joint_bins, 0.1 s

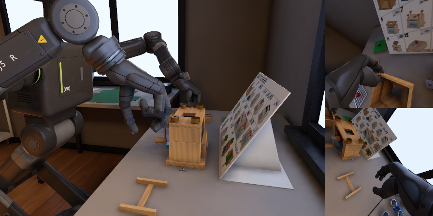R joints 70 65 -38 105 85 -83 1, 495 -317 223, 0 0 -100, 84 54 0, 27, tips 15 26 125, 24 68 126, 6 68 125, -10 40 66, -21 39 60. L joints 117 42 -122 111 62 -81 114, 521 242 95, 0 1 -100, -75 -66 -1, 0, tips 15 -39 124, 24 -53 125, 7 -54 125, -10 -41 58, -21 -40 52. Torso joints 225. Base. Camera 640 -703 377, -26 93 -28, 97 26 -2

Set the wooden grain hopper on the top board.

128 128 128 128 128 128 128 72 128 128 128 128 128 128 128 128 128 128 128 128 128 128 128 130 128 129 128 130 127 126 0 128 128 128 128 128 128 128 128 128 128 128 128 128 128 128 128 128 128 128
